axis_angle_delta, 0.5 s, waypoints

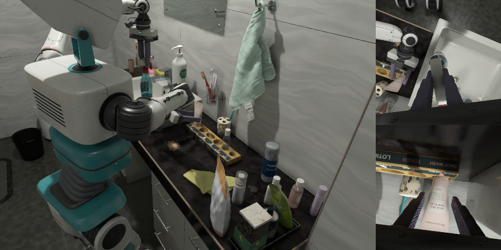R 630 -9 84, 87 -34 -35, 37 93 0, 62. L 488 200 354, -1 0 -100, -19 98 0, 21. Base. Camera -342 -742 778, 67 53 -52, 64 -77 3

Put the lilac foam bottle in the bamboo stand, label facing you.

right position: -4.7 -4.8 2.6; rotation: 0.52 0.85 -0.02 11.1
left position: 0.0 0.0 0.0; rotation: 0.41 -0.88 -0.23 0.1; gripper: 1.7
base: 0.0 0.0 0.0
